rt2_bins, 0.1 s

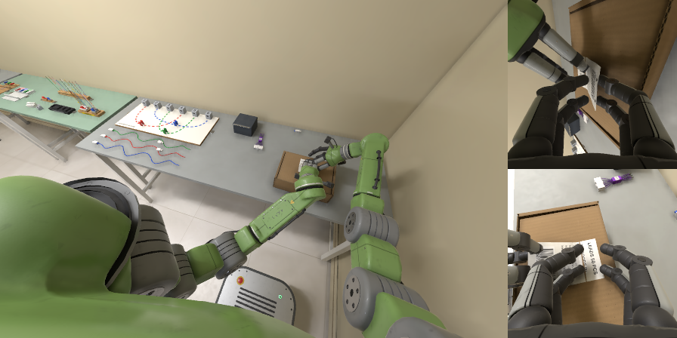R 669 -73 106, 15 66 -74, 98 -20 1, 23, tips 18 -20 147, 18 19 147, -18 19 146, -18 -21 146. L 583 -59 117, 77 -2 -64, -64 1 -77, 10, tips 19 13 146, 18 -13 146, -18 -13 146, -18 12 146. Base. Head 19 53. Camera 101 22 718, 57 19 -80, 32 -95 0

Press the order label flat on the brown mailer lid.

0 128 128 128 128 128 128 207 128 128 128 128 128 128 128 128 128 128 128 128 128 128 128 128 128 128 202 128 129 128 128 127 128 128 128 128 128 129 128 128 128 128 128 128
